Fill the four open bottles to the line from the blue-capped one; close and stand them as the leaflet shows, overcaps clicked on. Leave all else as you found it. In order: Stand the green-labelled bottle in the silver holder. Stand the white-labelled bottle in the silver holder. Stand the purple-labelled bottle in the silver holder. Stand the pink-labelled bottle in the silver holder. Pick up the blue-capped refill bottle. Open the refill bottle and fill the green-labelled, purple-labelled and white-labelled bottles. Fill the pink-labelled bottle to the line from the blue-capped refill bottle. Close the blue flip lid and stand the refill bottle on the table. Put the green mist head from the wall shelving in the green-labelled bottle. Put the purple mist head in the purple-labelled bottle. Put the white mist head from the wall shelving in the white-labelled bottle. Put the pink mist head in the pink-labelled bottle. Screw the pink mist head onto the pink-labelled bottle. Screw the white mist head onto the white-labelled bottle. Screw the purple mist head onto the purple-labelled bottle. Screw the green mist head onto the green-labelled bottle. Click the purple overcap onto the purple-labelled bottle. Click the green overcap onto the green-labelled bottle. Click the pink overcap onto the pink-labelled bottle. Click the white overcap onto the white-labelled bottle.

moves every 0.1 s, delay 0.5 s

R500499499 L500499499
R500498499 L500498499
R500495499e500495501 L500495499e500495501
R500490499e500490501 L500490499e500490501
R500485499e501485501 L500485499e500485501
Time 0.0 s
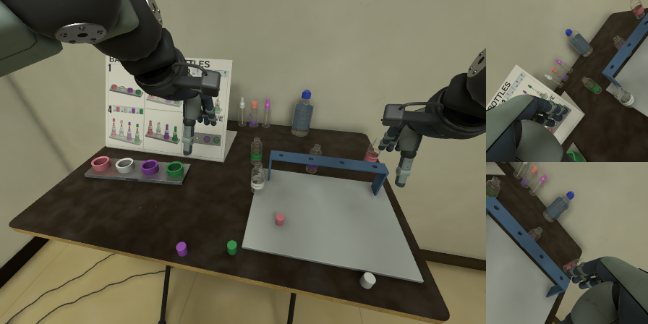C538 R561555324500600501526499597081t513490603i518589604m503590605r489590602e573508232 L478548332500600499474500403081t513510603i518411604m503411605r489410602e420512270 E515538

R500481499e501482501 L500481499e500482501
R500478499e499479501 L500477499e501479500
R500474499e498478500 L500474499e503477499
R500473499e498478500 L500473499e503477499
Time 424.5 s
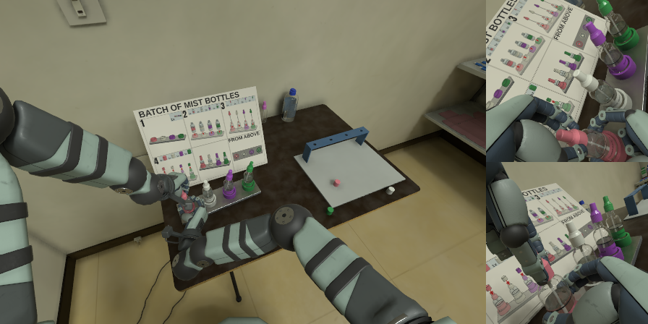C548 R453650342437525574576499565027t512519604i519558605m505559605r492536547e524601298 L452638340499600499494499400014t512474604i519447605m504449604r492464547e434526291 E500548

R502499499 L502500499500501500500
L501500499499516500500
L500500499499536500500
L498501499499546500500
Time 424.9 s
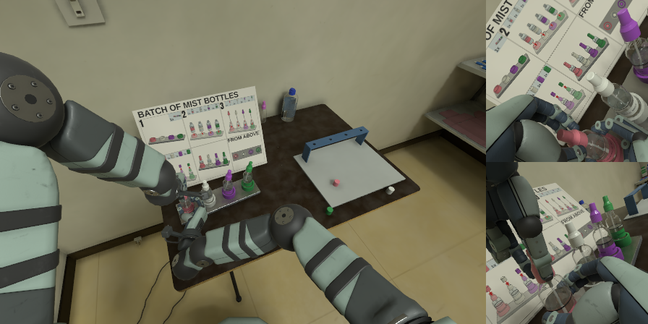C548 R452650342437524574576500565027t513519604i519558605m505558605r492536547e522601298 L452638340499600500521500402014t511474604i519447605m504449605r492464547e442526292 E500548

L499500499499549500500
L501500499500549500500
L502500499500551500500
Rr500501499 L501500499500551500500
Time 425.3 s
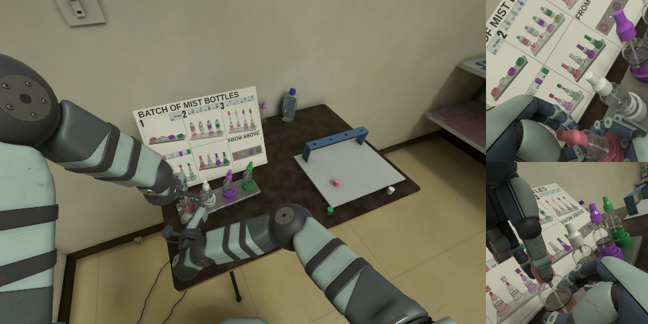C548 R452650342437524574576500565027t513519604i519558605m505558605r492536547e522601298 L452638340499600500512500401014t512475604i519447605m504449604r492464547e438526291 E500548

Ri500490498 L500499499500549501500
L501499499500483500500
hold
hold
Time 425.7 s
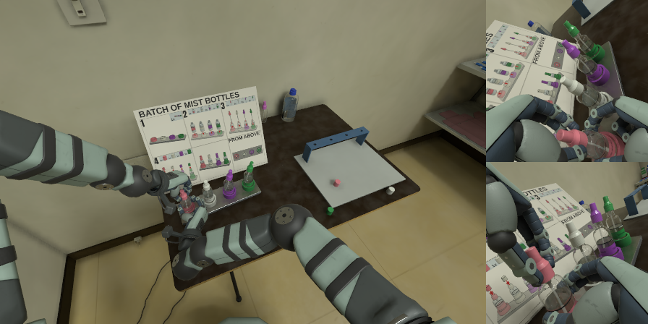C548 R452650342437524574576500565027t513519604i519558605m505559605r492536547e523601298 L452638340499600500445499416014t512475604i519447605m504449604r492464547e420529289 E500548

hold
Lt504484495m501508496
hold
hold
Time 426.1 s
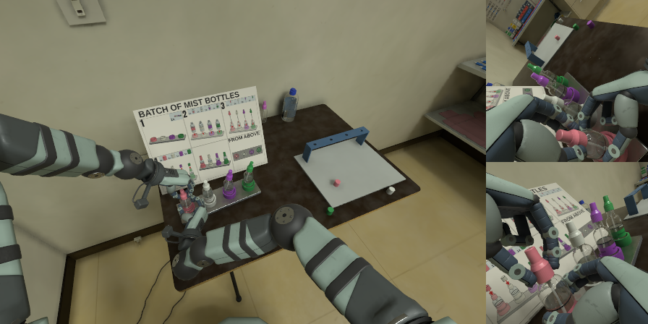C548 R452650342437525574576500565027t513519604i520558605m505559605r492537546e523601297 L453638340499600500418499442014t511475604i519448605m504449604r492464547e418532289 E500548

hold
hold
L501500499500508500500
L501500499500527500500
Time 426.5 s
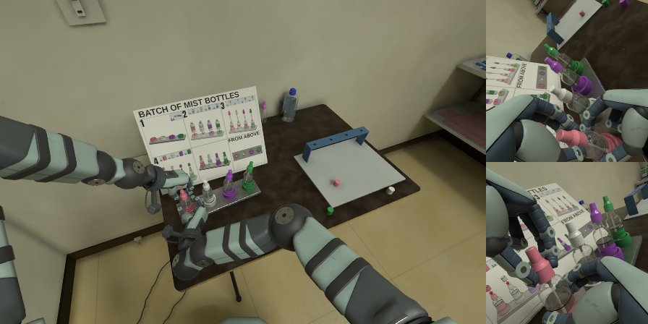C548 R452650342437524574576500565027t513519604i521558605m505559605r492537546e523601298 L452638340499600500427499431014t511475604i519448605m505449605r492464547e418531289 E500548

L501500499499543500500
L500500499499550500500
L501499499500551500500
L502499498500551500500
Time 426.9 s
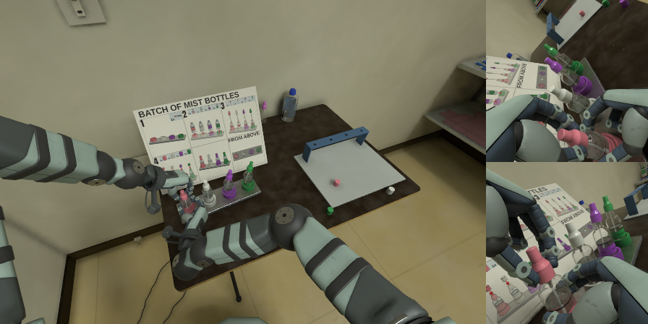C548 R452650342437524574576500565027t513519604i521558605m505559605r492537546e523601298 L452638340499600500426499432014t512475604i519448605m506449604r492464547e417531289 E500548

L502499498500551501500
L501499498500550501500
L501499498500551501500
L502499498500550501500
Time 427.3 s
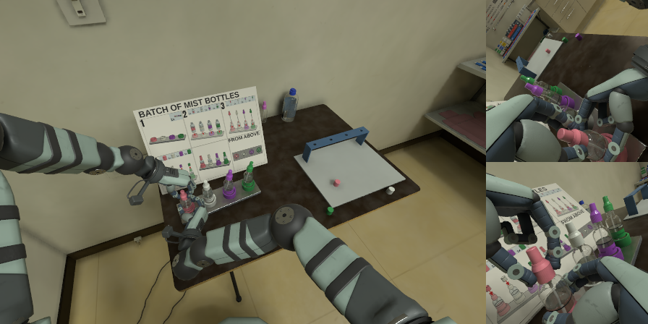C548 R452650342437524574576500565027t513519604i521558605m505559605r492537546e523601298 L452638341500600500402500479014t513475604i519448605m506449604r492464547e418537293 E500548

L502499498500550501500
L501499497500550501500
L501499497501550501500
L502499498501550501500
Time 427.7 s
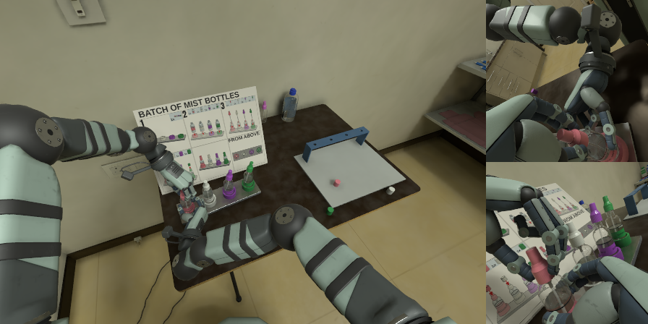C548 R452650342437524574576500565027t513519604i521558605m505559605r492537546e523601298 L452638340500600501415499553014t513475604i519448605m506449604r492464547e426546301 E500548

L502499498501542501500
L502499499500523501500
hold
hold
